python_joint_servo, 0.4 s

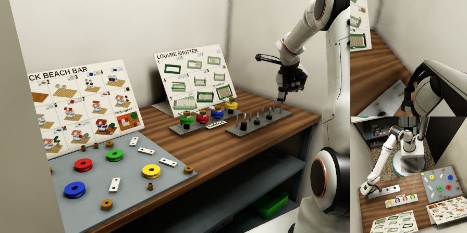R joints 35 29 88 -39 35 37, 629 -453 902, 1 -3 -100, 51 -86 3, 7, tips 24 46 154, 25 86 156, 9 64 89, -15 61 79, -31 60 72. Torso joints 427. Base. Camera -155 471 1330, 81 -41 -41, -45 -89 -1
arm.servo_j([0.619, 0.499, 1.540, -0.687, 0.615, 0.643])
arm.gripper.move(0.007)
arm.move_thumb(0.024, 0.046, 0.154)
arm.move_index(0.025, 0.086, 0.156)
arm.move_middle(0.009, 0.064, 0.089)
arm.move_ring(-0.015, 0.061, 0.079)
arm.move_little(-0.031, 0.060, 0.072)
torso.move(0.427)
base.move(0.000, 0.000, 0.000)

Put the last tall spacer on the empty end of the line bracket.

arm.servo_j([0.619, 0.537, 1.570, -0.735, 0.548, 0.736])
arm.gripper.move(0.000)
arm.move_thumb(0.025, 0.052, 0.152)
arm.move_index(0.026, 0.079, 0.153)
arm.move_little(-0.030, 0.059, 0.072)
